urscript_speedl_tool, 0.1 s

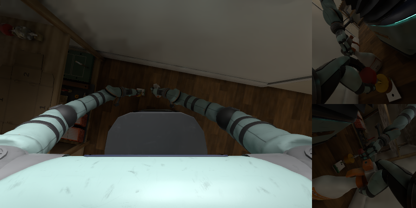R 3 818 89, -7 94 34, -99 -11 9, 21, tips 2 22 102, 18 57 105, 3 56 105. L -147 845 69, 10 99 8, -99 11 -12, 44, tips 13 -11 104, 18 -68 105, 4 -68 105. Base. Head 0 62. Camera 1035, 0 100 -1, 100 0 0

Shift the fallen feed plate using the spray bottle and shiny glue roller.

speedl(in_tool([-0.014, -0.012, 0.009, 0.00, 0.00, 0.00]), a=5) # right
rq_move(235) # right
set_thumb([-0.041, -0.148, 0.058]) # right
set_index([0.004, 0.104, 0.045]) # right
set_middle([-0.002, 0.036, 0.016]) # right
speedl(in_tool([0.000, 0.000, 0.000, 0.00, 0.00, 0.00]), a=5) # left
rq_move(165) # left
set_thumb([0.000, 0.000, 0.000]) # left
set_index([0.000, 0.000, 0.000]) # left
set_middle([0.000, 0.000, 0.000]) # left
set_base([0.000, 0.000, 0.00])
set_head([0.00, 0.00])
